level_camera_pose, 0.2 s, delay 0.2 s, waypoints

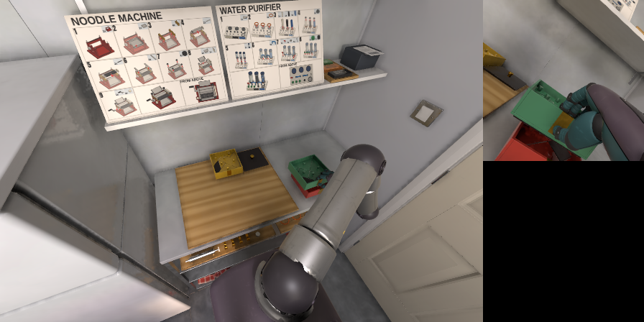R 388 760 554, -29 75 60, -31 -66 68, 8, tips 16 35 124, 22 58 123, 5 57 123, -12 58 121, -28 93 108. Base. Camera 1698, 0 74 67, 100 0 0
R597690388471575560469434568008t500500500i500500500m500500500r500500500l500500500 B500500500

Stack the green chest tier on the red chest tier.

R604691388471574561469432567000t502528488i498487494m500489493r500495498l501501500
